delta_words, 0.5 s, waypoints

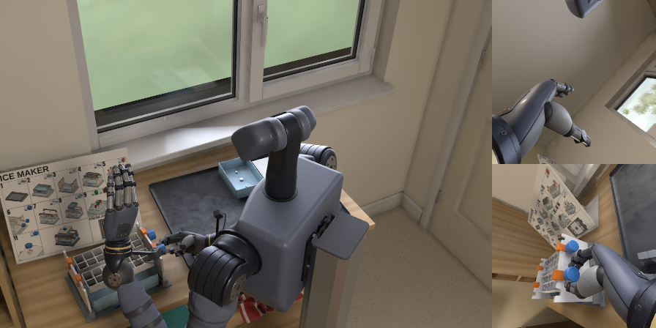R -213 1424 1291, -84 0 -54, -51 35 79, 26, tips 15 25 124, 24 66 125, 7 67 125, -10 43 56, -22 42 51. L -272 944 1067, -36 -47 81, -49 83 26, 96, tips 15 12 123, 21 -106 124, 4 -106 125, -13 -107 122, -28 -104 102. Base. Camera 1532, 2 64 77, 100 -3 0

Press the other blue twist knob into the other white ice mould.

R left 5 near 4 tipaway 0 close 16t503519495i499491498m499491497r500500500l500500500 L right 0 B500500500
